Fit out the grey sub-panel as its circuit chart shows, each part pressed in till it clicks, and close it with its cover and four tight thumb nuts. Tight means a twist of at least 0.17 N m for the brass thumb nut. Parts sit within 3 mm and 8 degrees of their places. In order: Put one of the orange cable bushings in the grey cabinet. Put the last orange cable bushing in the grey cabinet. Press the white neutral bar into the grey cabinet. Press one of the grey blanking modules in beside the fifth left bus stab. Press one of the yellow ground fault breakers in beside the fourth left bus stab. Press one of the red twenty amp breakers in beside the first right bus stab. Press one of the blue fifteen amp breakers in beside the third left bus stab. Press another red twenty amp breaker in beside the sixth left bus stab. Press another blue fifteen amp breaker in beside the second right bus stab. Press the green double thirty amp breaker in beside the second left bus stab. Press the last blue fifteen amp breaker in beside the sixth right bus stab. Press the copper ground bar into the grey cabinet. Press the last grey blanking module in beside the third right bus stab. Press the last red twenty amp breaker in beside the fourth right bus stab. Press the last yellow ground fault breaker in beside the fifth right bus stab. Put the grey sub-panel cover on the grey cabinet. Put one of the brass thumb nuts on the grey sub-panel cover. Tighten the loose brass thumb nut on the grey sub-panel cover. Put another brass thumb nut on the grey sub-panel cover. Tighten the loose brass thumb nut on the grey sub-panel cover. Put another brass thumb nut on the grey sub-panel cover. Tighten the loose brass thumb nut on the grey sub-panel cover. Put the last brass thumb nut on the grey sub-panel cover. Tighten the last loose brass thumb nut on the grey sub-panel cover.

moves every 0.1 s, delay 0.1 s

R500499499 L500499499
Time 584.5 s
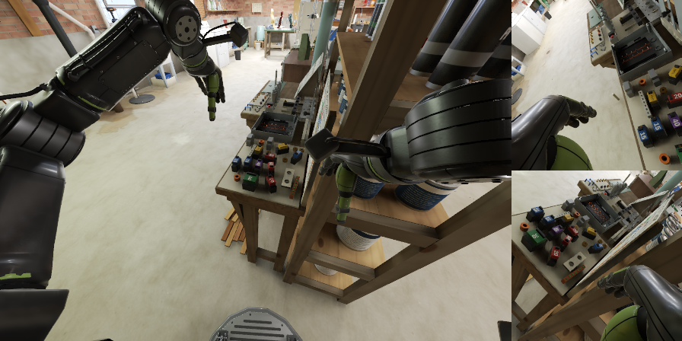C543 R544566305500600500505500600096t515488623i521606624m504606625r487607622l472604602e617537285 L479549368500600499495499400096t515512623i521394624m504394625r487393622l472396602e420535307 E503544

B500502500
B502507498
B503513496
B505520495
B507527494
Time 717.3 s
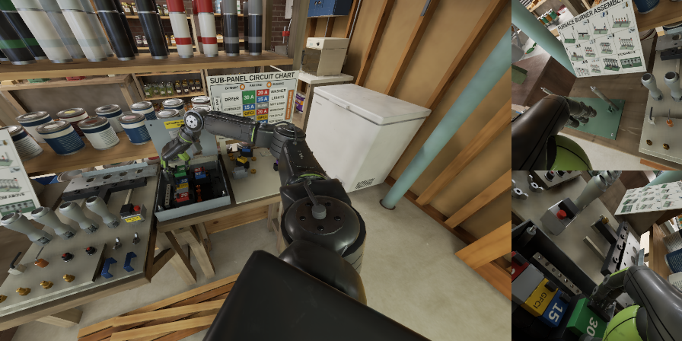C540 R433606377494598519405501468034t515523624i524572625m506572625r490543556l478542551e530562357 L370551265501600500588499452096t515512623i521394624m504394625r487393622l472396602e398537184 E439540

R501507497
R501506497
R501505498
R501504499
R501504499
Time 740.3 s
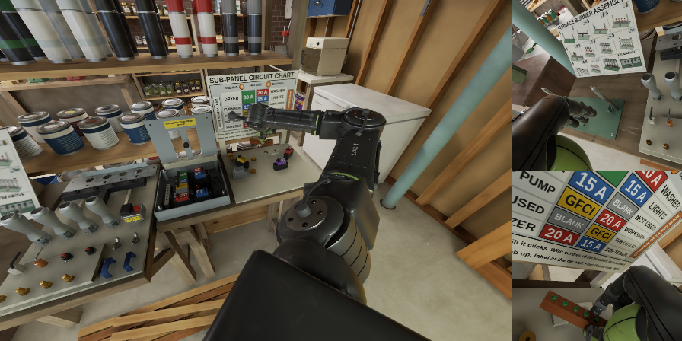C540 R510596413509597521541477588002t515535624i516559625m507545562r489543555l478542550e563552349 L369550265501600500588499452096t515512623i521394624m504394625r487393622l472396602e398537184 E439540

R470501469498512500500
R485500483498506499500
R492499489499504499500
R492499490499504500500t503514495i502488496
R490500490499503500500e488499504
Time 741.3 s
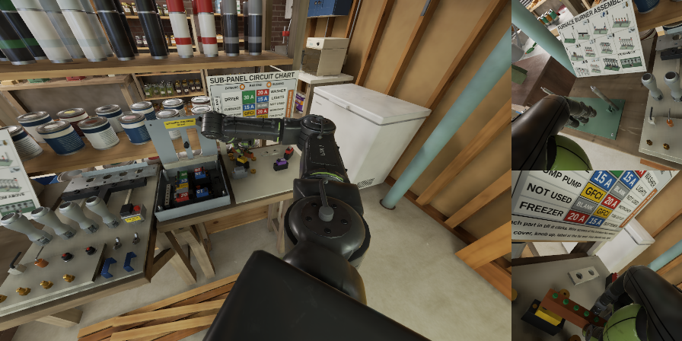C540 R493597397514597517560478577002t515535624i516559625m507545562r489543555l478542550e547554355 L369551264501600500588499452096t515512623i521394624m504394625r487393622l472396602e398537184 E439540

R492498490500504500500e486486502
R486499485500506500500e479479502
R476499476500510500500e463471502
R470497471500513500500e454467499
R466499465499515499500e446470495
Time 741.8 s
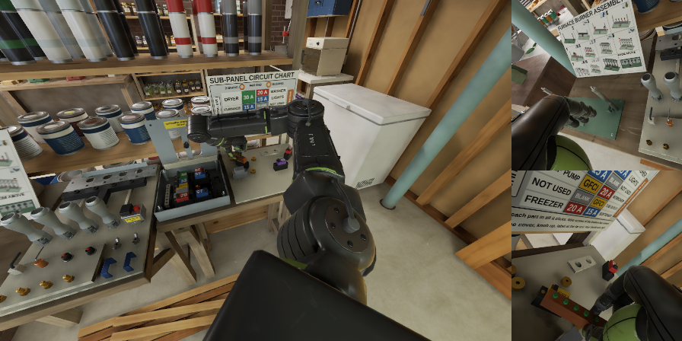C540 R486597390516597516569478569002t516535624i516559625m507545562r489543555l478542550e536543356 L369551265501600500588499452096t515512623i521394624m504394625r487393622l472396602e398537184 E439540

R460503459499518499500e437477490
R462515461499520500500e438494489
R476535475499520500500e452513492
R490544488499517500500e468524496
R498537496499512500500e481523498
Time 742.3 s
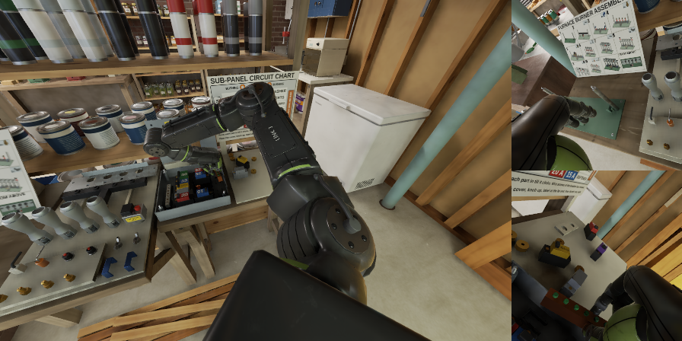C540 R469605373521597509588477542002t516535624i516559625m507545562r489543555l478542550e507536353 L370551265501600500588499452096t515512623i521394624m504394625r487393622l472396602e399537185 E439540

R501522499500508501500e490515499
R501508499e495505499
Re497500499
hold
hold
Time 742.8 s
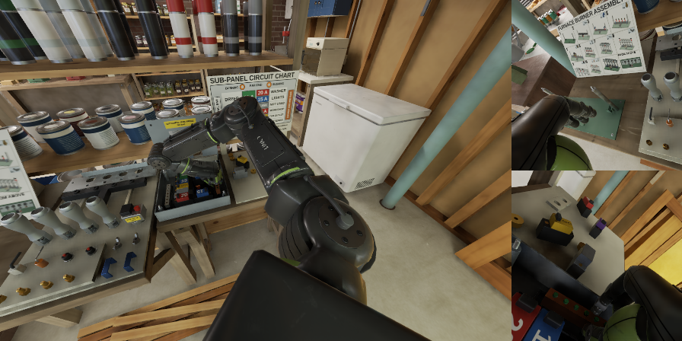C540 R468617371521597507593478530002t516535624i516559625m507545562r489543555l478542550e501542352 L370551265501600500588499452096t515512623i521394624m504394625r487393622l472396602e398537184 E439540

hold
hold
R502498500
hold
hold
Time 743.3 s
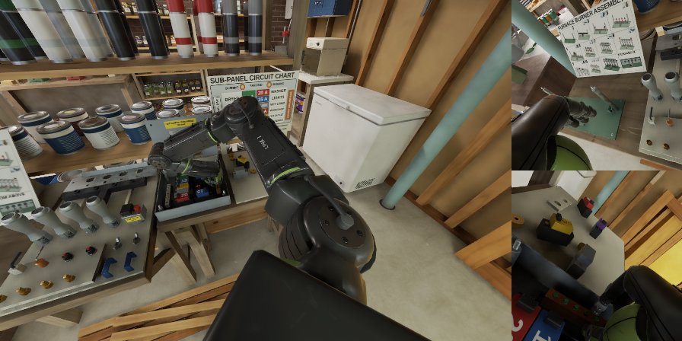C540 R468617372521598507593478530002t516535624i516559625m507545562r489543555l478542550e502542352 L370551265501600500588499452096t515512623i521394624m504394625r487393622l472396602e398537184 E439540

hold
R501500500502499502500
R502501501503498504500
R503501501503498503500
R502500500502499502500
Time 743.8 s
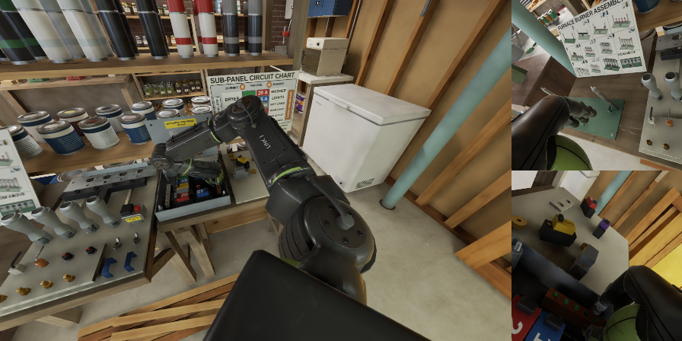C540 R469617373518598509593480531002t516535624i516559625m507545562r489543555l478542550e503542352 L370551265501600500588499452096t515512623i521394624m504394625r487393622l472396602e399537184 E439540

hold
hold
hold
hold
R500499499502499499500
R500500500503498499500
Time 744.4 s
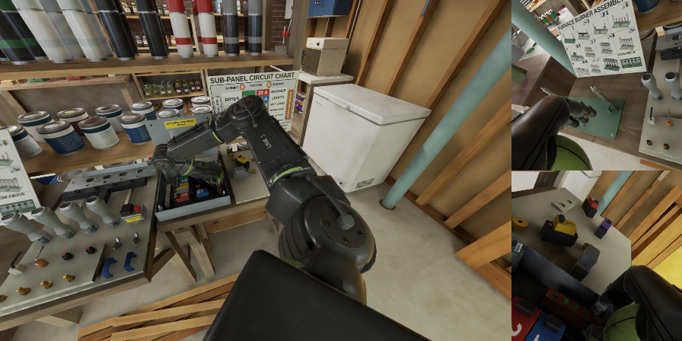C540 R469618373517598511593481532002t516535624i516559625m507545562r489543555l478542550e504542353 L370551265501600500588499452096t515512623i521394624m504394625r487393622l472396602e398537184 E439540

R500501500502499499500
hold
R501500499
R501501499501500501500
R501501498503500501500
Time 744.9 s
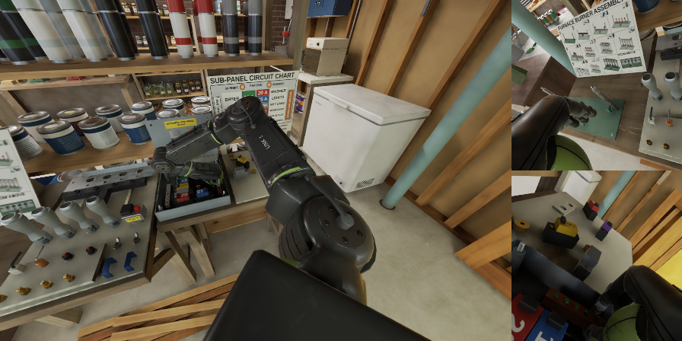C540 R469619373518597513592479533002t516535624i516559625m507545562r489543555l478542550e503542352 L370551265501600500588499452096t515512623i521394624m504394625r487393622l472396602e398537184 E439540

R501501498504500501500
hold
hold
hold
R501500499
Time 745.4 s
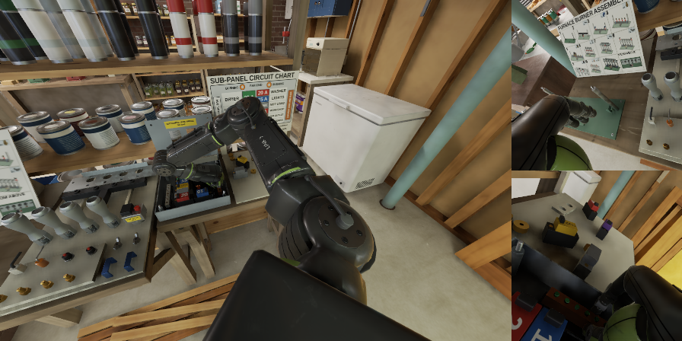C540 R469620373516597517592479532002t515535624i516559625m507545562r489543555l478542550e503543353 L370551265501600500588499452096t515512623i521394624m504394625r487393622l472396602e398537184 E439540

R501502499499500500500
R500503499
R500502499
R500502499
R500503499
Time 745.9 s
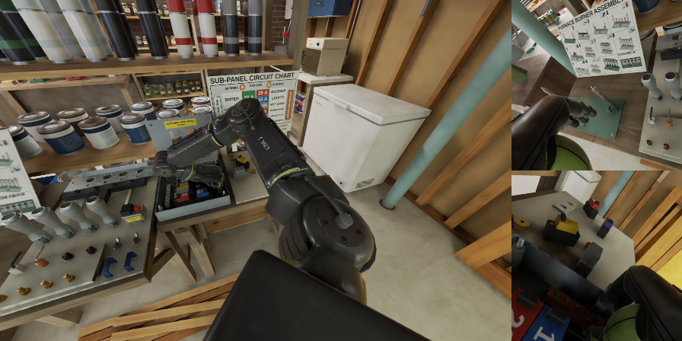C540 R469621373517597516592479532002t516536624i516560625m507545562r489543555l478542550e503543353 L370551265501600500588499452096t515512623i521394624m504394625r487393622l472396602e398537185 E439540

hold
hold
R499501499t501509497i502489497
R498500498t500503499i500496499
Rt500498500i500501500
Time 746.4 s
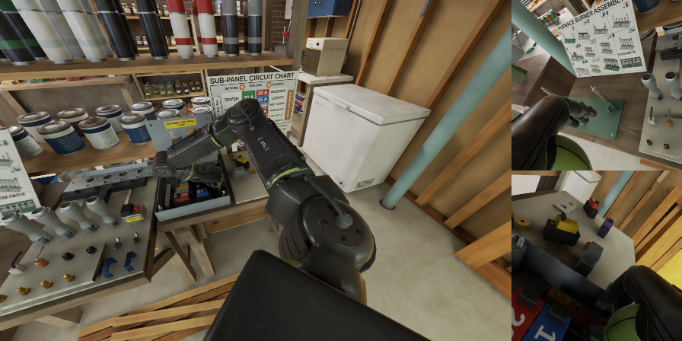C540 R468621373517597516592479532001t515537624i516561626m507545562r489543555l478542550e502544353 L369551265501600500588499452096t515512623i521394624m504394625r487393622l472396602e398537185 E439540

Rt500496500i499502499
Ri500502499
hold
Rt501493501i500501500
R500498499t501491502i500501500
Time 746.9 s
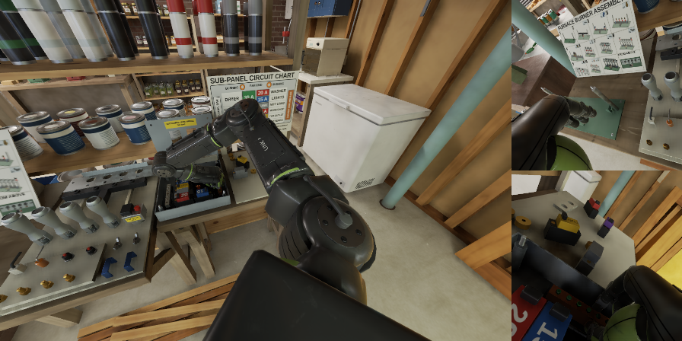C540 R468621373517597516592479532000t515539622i515564625m507545562r489543555l478542550e502544352 L370551265501600500588499452096t515512623i521394624m504394625r487393622l472396602e398537185 E439540

R500489499t501490502
R500477499t500489503
R501464498t500491502
R502459498500499500500t499498500i500499500m500500502r500499502l500499501
R501465499t500501500m500499507r500498506l501498505e505483498
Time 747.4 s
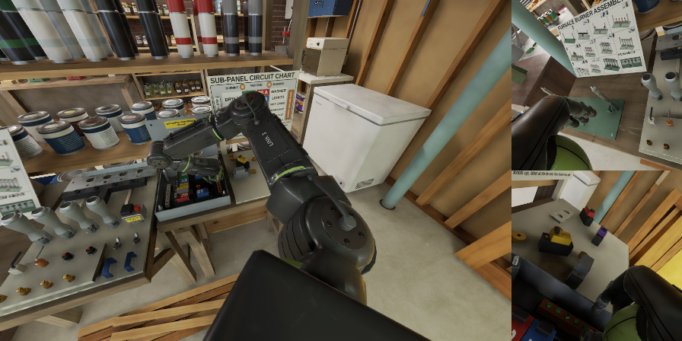C540 R468610373516597516592479532012t516528625i515565625m507545562r489543556l478542551e505540353 L370551265501600500588499452096t515512623i521394624m504394625r487393622l472396602e399537184 E439540

R501476499m500499505r500499504l501498504
R500488499t500501500m500499507r501497504l501499506
Rm499500505r501498504
Rm499500505l500499504
R501499499r500500502l500500502
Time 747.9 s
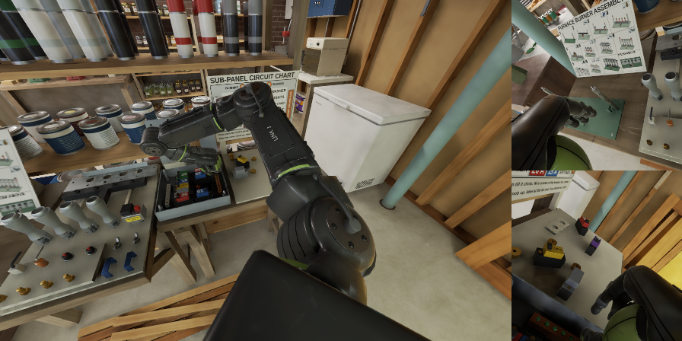C540 R468602373516597516592479533009t516530624i515564625m506543572r491539564l479539558e507534352 L370551265501600500588499452096t515512623i521394624m504394625r487393622l472396602e398537184 E439540

Rt499500500r500500502
Rt499496501i500506502m500500505
Rt499483502i501517502m499505522r500501501
Rt500470501i504530501m499527543
Rt501466498i506531498m499552544
Rt501474496i503520497m501551526
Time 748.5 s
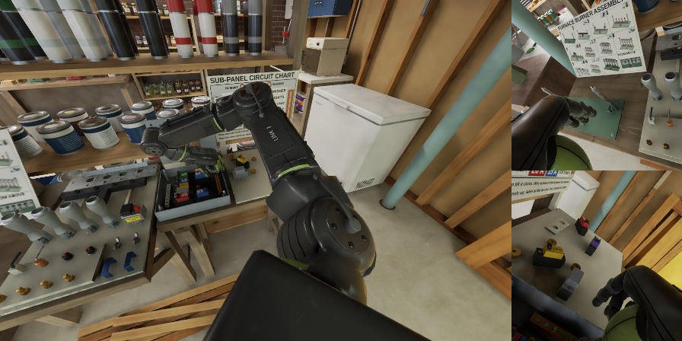C540 R468602373516597516592479533037t515513627i517582628m505549599r491540565l478540559e507534352 L370550265501600500588499452096t515512623i521394624m504394625r487393622l472396602e398537184 E439540

Rt500486497i505512497m501536507
Rm501517500
hold
hold
R512499509497501503500t500505501i500492501m500494500
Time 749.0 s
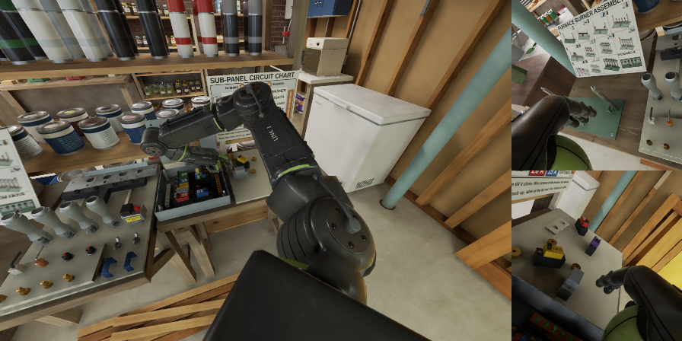C540 R468602373516597516592479533096t515488623i524606624m506606625r491540565l478540559e507534352 L370550265501600500588499452096t515512623i521394624m504394625r487393622l472396602e398537184 E439540

R526499520495502506500t500512501i500485501m500488500
R540500531493503509500t500516501i500486500m500488500
R547500537491503510500t500513500i500489500m500488500e554507507
R541500532492503508500t500513500i500488500m500488500e544506503
R527500520495502506500t500513500i500488500m500488500
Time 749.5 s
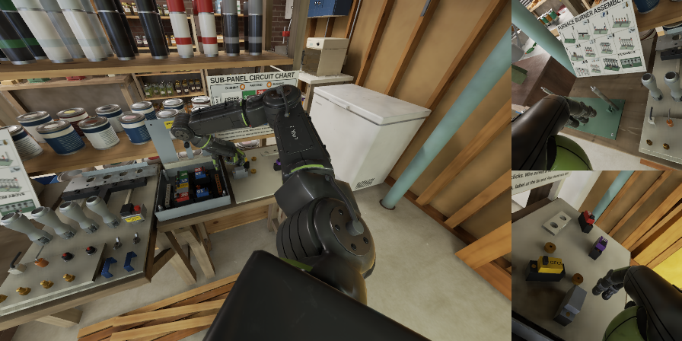C540 R483602385505600505595494530072t515503624i524589625m506592625r491540565l478540559e527537356 L370550265501600500588499452096t515512623i521394624m504394625r487393622l472396602e398537184 E439540

R512499508t500506500i500495500m500489500
R503498501t500504500i500497500m500495500
Rt500499500i500499500m501500500
Rt500505500i500496500m500499500
R500501499t500499500i500499500m500499500
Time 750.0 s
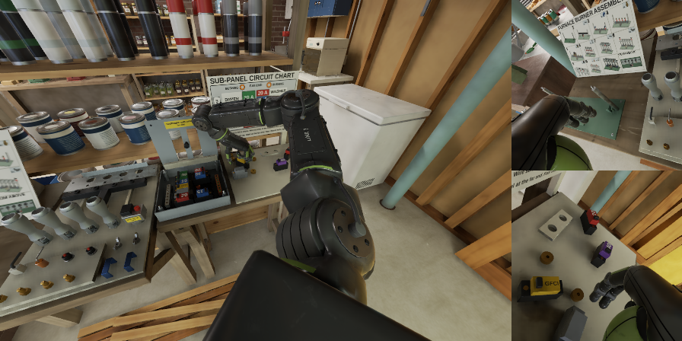C540 R490603390500600500596500529050t515514624i524578625m506579625r491540565l478540559e535539356 L369551264501600500588499452096t515512623i521394624m504394625r487393622l472396602e398537184 E439540

R500510500500499500500t500506500i500497500m500496500
R499519500501497500500t500501500i500501500m500499500
R498522500
R499519499t500505500i500494500m500494500
R500511498t500502500i500498500m500498500
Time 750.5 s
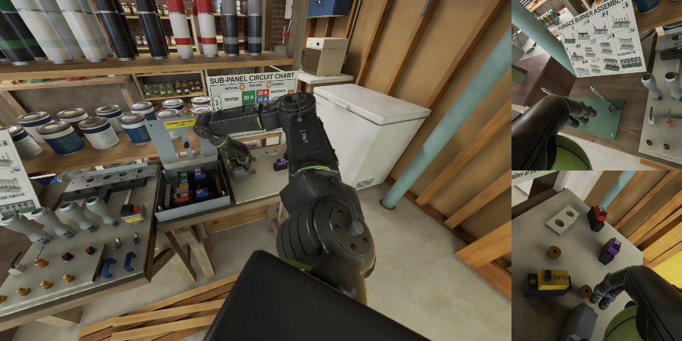C540 R489610391500600501595499532045t515517624i524577625m506577625r491540565l478540559e533541356 L369551265501600500588499452096t515512623i521394624m504394625r487393622l472396602e398537184 E439540

Rt501513498i499494499m500494498r499500499l501500499
Rt502524494i499489498m500489497r500500497l501500497
R501498499t503532490i498484496m500485495r500500497
Rt502530490i498484496r500500497l500500497
Rt502531490i498482496m499484495r500500497l500500498
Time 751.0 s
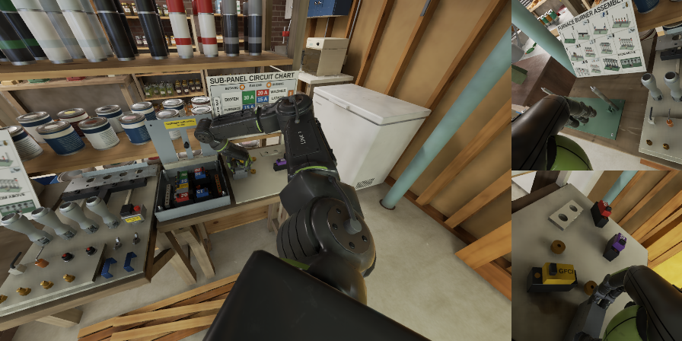C540 R489614391500600501595499532035t516523624i524572625m506573625r490540563l479540557e533542357 L370551265501600500588499452096t515512623i521394624m504394625r487393622l472396602e398537184 E439540

Rl500500498
Rr500500497l501501498
R501497499
R501488499i499484495r500501497l500501498
R500477498
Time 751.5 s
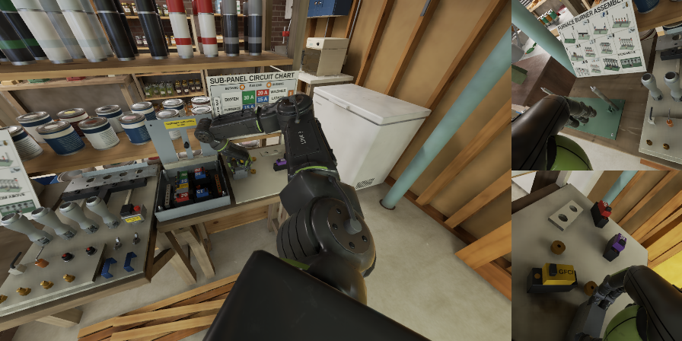C540 R489613391500600501595499532034t515523624i523572626m506572625r490540559l479541554e533542357 L369551265501600500588499452096t515512623i521394624m504394625r487393622l472396602e398537184 E439540

R500465498500498500500e503488498
R500459498500494500500i498484496r499501499l500501498
R499464497500482500500
R498476497500470500500
R493484495501463500500r500502499
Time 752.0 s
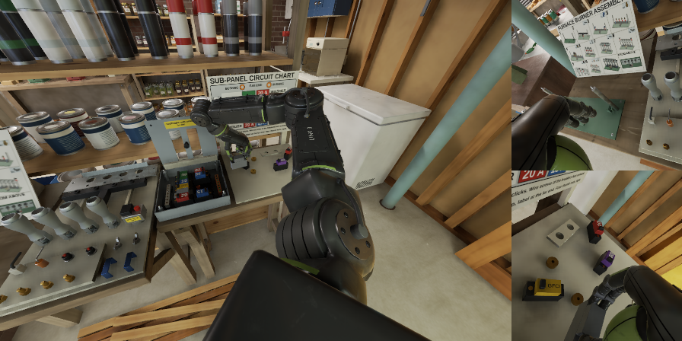C540 R489597391500600500590500544034t515523624i523572625m506572625r490541557l478542551e538537355 L370551265501600500588499452096t515512623i521394624m504394625r487393622l472396602e398537184 E439540

R487488492501460501500e519503497
R483491490501460501500e519506497
R482493489501461500500e517512498
R482495489501460500500
R482497489500460501500
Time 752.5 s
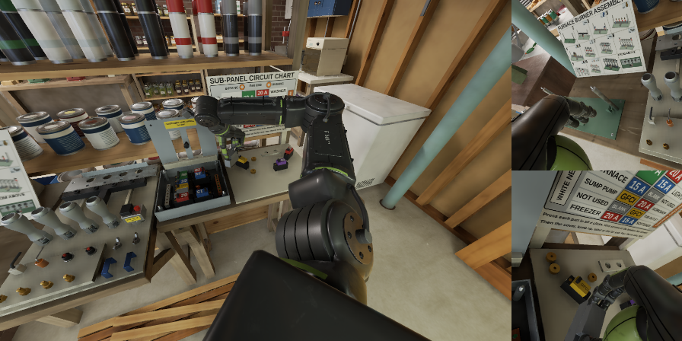C540 R481591387500600501537499593034t515523624i523572625m506572625r490543556l478542551e549541354 L369551265501600500588499452096t515512623i521394624m504394625r487393622l472396602e398537184 E439540

R482497490500461501500
R482497489500461501500
R481498489500460501500
R481499489500460501500
R482499489500460501500
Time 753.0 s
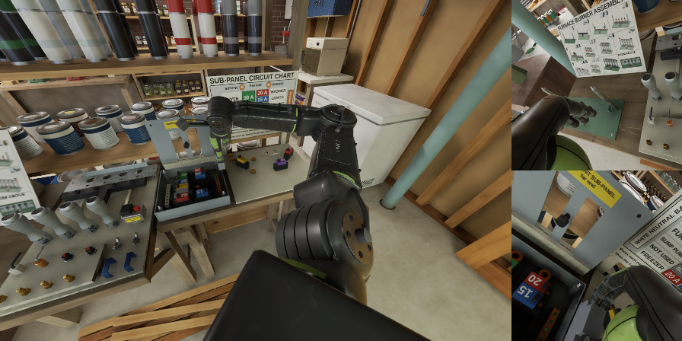C540 R470590381500600500456500590034t515523624i523572625m506572625r490543556l478542551e558548352 L369551265501600500588499452096t515512623i521394624m504394625r487393622l472396602e398537184 E439540

R481499489500460501500
R481500489500460501500
R481501489500460501500
R481503489500460501500
R482504489499461501500
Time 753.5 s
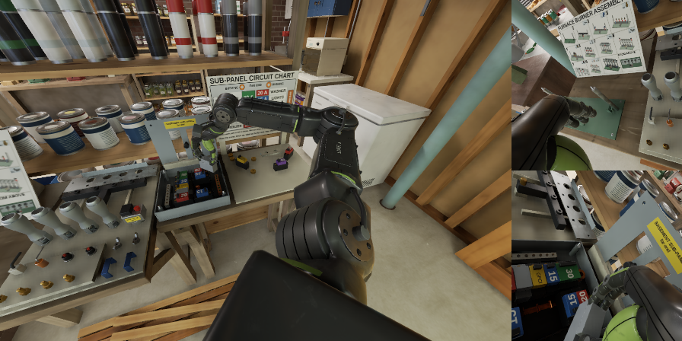C540 R459591375501600500406500535034t515523624i523572625m506572625r490543556l478542551e556548353 L369551265501600500588499452096t515512623i521394624m504394625r487393622l472396602e398537184 E439540

R485508491499461501500
R489510493500464502500e476491506
R494510495500472502500
R498506498500482501500
R501504498500491500500
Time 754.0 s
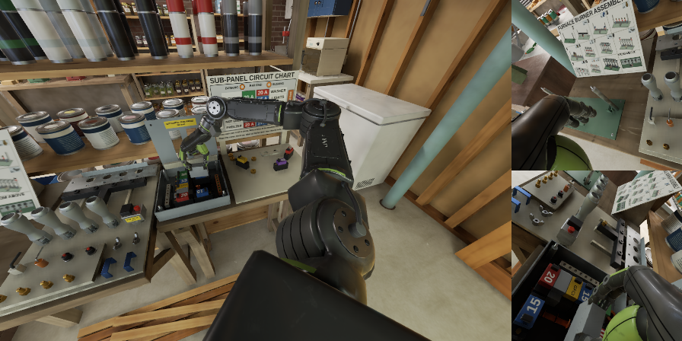C540 R453596372500600500403500477034t515523624i523572625m506572625r490543556l478542551e547544355 L369551265501600500588499452096t515512623i521394624m504394625r487393622l472396602e398537184 E439540

hold
hold
R500498499
R500499499
R501503499502500500500
R501508500503501499500
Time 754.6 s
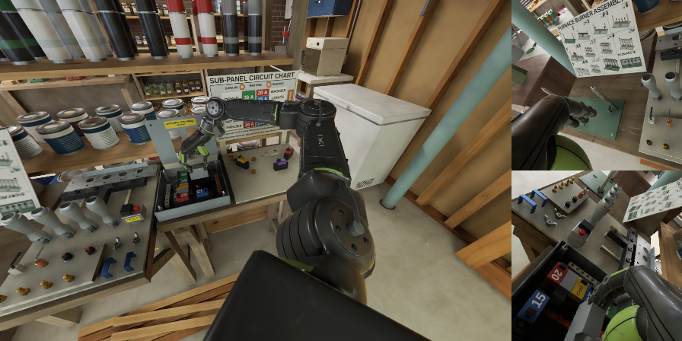C540 R453598372500600500405500469034t515523624i523572625m506572625r490543556l478542551e545544355 L369551265501600500588499452096t515512623i521394624m504394625r487393622l472396602e398537184 E439540

R501512500
R500514499
R499514500501500500500
R499513500
R499510500
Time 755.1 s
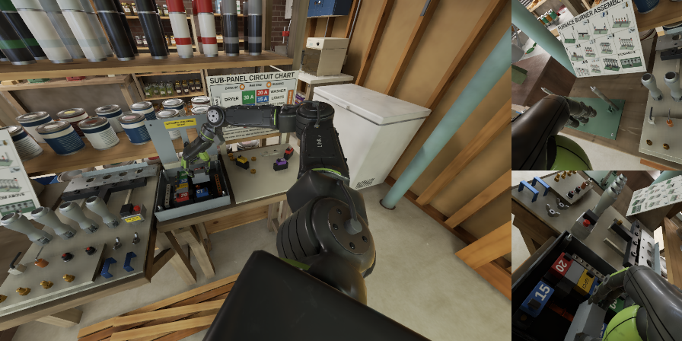C540 R453605373501600503405502470034t515523624i523572625m506572625r490543556l478542551e545546356 L369551265501600500588499452096t515512623i521394624m504394625r487393622l472396602e398537184 E439540

R500508500
R500507500
R500506499
R500505499
R500505499
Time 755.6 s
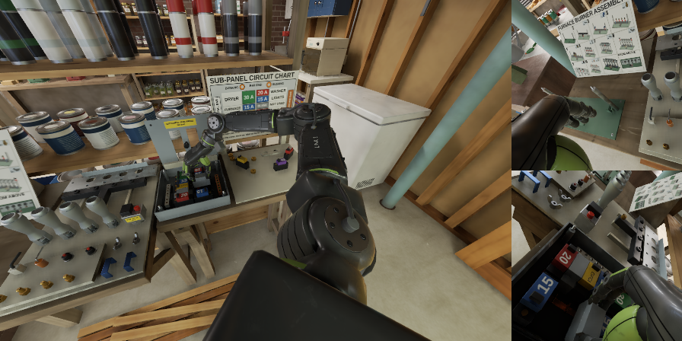C540 R453610374501600503405502470034t515523624i523572625m506572625r490543556l478542551e544547356 L369551265501600500588499452096t515512623i521394624m504394625r487393622l472396602e398537184 E439540

R500504499
R501503499
R501503499
R501505499
hold
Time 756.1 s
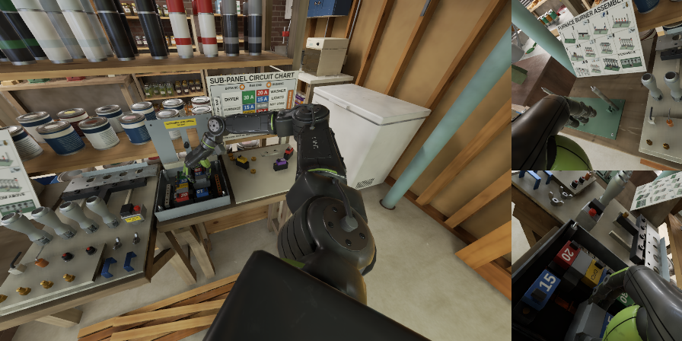C540 R453612374501600503405502470034t515523624i523572625m506572625r490543556l478542551e543548356 L369551265501600500588499452096t515512623i521394624m504394625r487393622l472396602e398537185 E439540

hold
R501502499t502524493i499488497m500489496
R501500499t500508498i500496499m500496499
R501499499t500499500i500501500m500501500
Rt500497500i500503500m500503500
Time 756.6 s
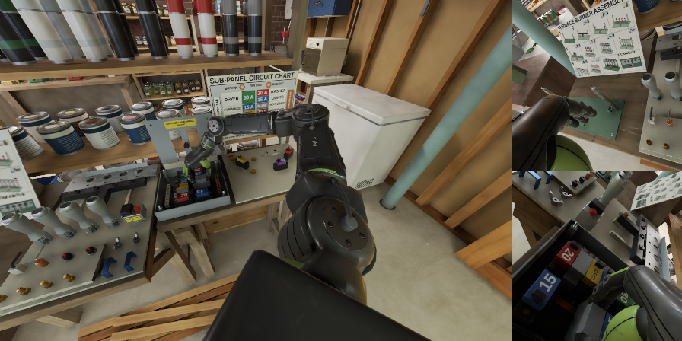C540 R453613374501600503405502470036t515522624i524572625m506572625r490543556l478542551e543547356 L369551265501600500588499452096t515512623i521394624m504394625r487393622l472396602e398537185 E439540

Rt500496500i500504500m500504500
hold
Rt500497500i500501500m500501500r500499502l500499501
R501496498t500497500i500501500m500502500r500498504l500498503
R501482498500501500500t500498500r500499503
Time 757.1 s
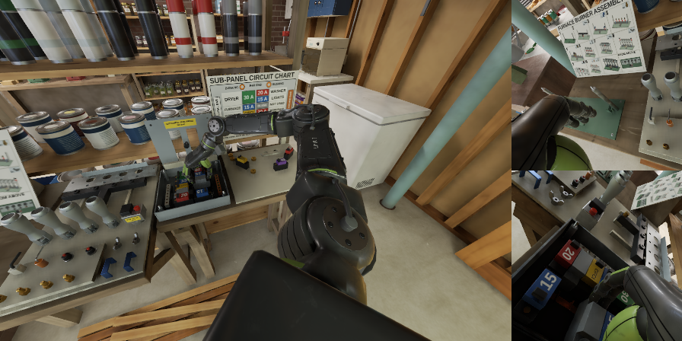C540 R453613374501600503405502470044t515517624i524576625m506576625r490542557l478541551e543548356 L369551265501600500588499452096t515512623i521394624m504394625r487393622l472396602e398537184 E439540

R504469501500504500500r500499506l501499506e506491498
R519468510500517500500r500499505l501499505
R537475519499530499500r500499505
R550487525499537499500t500501500r500500502l500500502
R554496529500539500500r500500502l500500502
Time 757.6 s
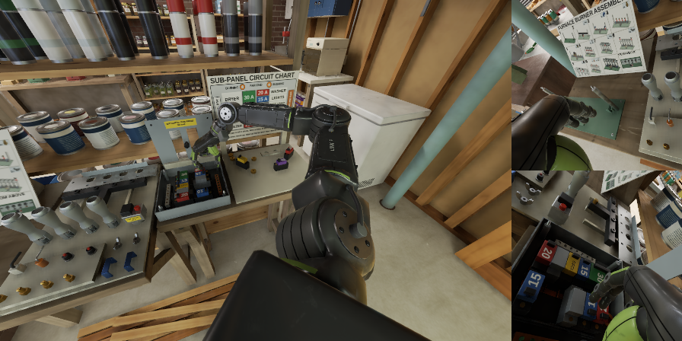C540 R464600380502600502400502501047t515516624i524577625m506578625r490540564l479539558e554548353 L370551265501600500588499452096t515512623i521394624m504394625r487393622l472396602e398537184 E439540

R554501530500540500500
R554501530499540500500
R554501529499539499500
R556502530500539499500e520519483
R556502530500539499500e515516486
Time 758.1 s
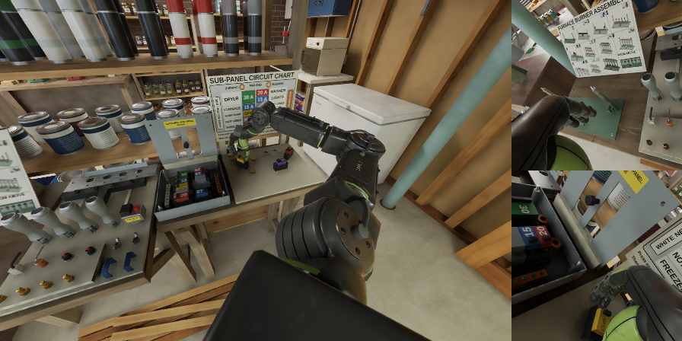C540 R493600396501600500427501569046t515516624i524577625m506578625r490541566l479539560e574561342 L369551265501600500588499452096t515512623i521394624m504394625r487393622l472396602e398537184 E439540

R555501529500539500500e511510489
R555502530500540499500e507505493
R554501530500539499500e503501497
R555502529500539499500e500500500
R554502529500539499500
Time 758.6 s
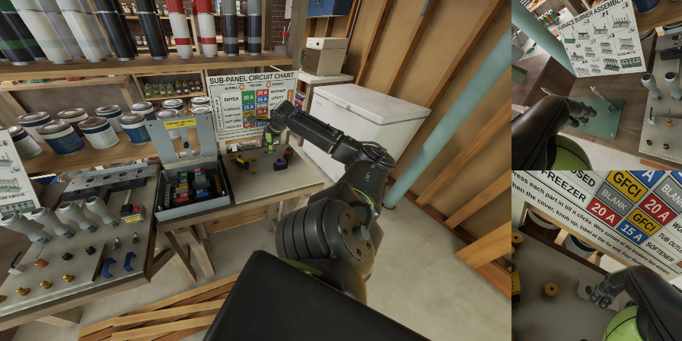C540 R523602413500600499493501600046t515516624i524577625m506578625r490541566l479539560e580567337 L369551265501600500588499452096t515512623i521394624m504394625r487393622l472396602e398537184 E439540

R552501528500538500500
R547500526500535500500
R536500519500526499500
R524500512500517499500
R512499506500509499500
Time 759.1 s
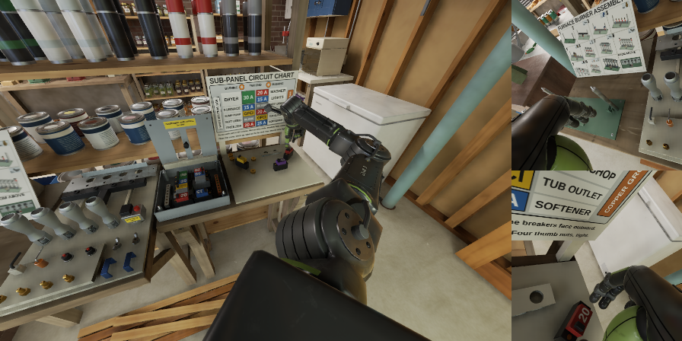C540 R548603427499600500551501586046t515517624i524577625m506578625r490541566l479539560e577564340 L369551265501600500588499452096t515512623i521394624m504394625r487393622l472396602e398537184 E439540

hold
hold
hold
hold
R498510500
R496521500
